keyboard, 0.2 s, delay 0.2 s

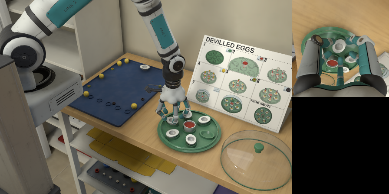R 78 816 1000, 0 100 0, 90 0 43, 55, tips 0 -35 147, 34 -11 146, 21 29 147, -21 29 146, -33 -11 147. Base. Camera 867, -2 58 81, 100 4 0

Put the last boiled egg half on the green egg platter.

> a13 r3 w46 z6
